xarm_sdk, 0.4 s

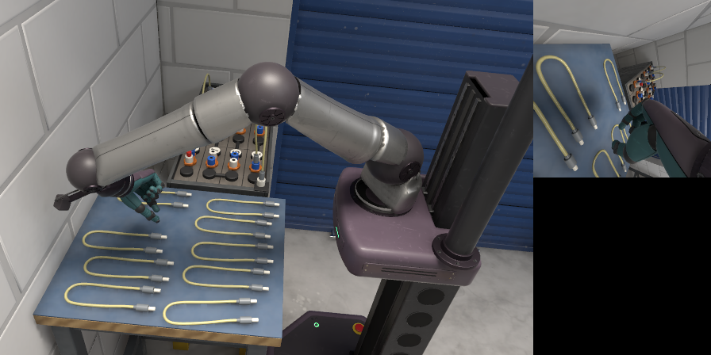R 560 34 100, -54 -3 -84, 22 -97 -10, 11, tips 15 28 124, 15 65 125, 6 44 74, -10 40 66, -21 39 60. Base. Camera 331 764 792, -1 -79 -61, -99 -5 9
arm.set_servo_cartesian([559.7, 33.6, 99.6, -173.2, 32.1, 16.3])
arm.set_gripper_position(98)
arm.move_thumb(14.8, 28.3, 124.3)
arm.move_index(15.4, 65.0, 125.0)
arm.move_middle(6.2, 43.8, 74.2)
arm.move_ring(-9.6, 40.0, 66.1)
arm.move_little(-21.4, 38.7, 59.8)
base.move(0.0, 0.0, 0.0)

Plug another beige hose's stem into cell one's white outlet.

arm.set_servo_cartesian([569.1, 63.2, 44.5, -179.4, 33.1, 6.9])
arm.set_gripper_position(102)
arm.move_thumb(14.9, 28.4, 124.4)
arm.move_index(14.5, 65.4, 125.0)
arm.move_middle(6.2, 43.8, 73.9)
arm.move_ring(-9.7, 39.9, 66.1)
arm.move_little(-21.4, 39.1, 59.1)
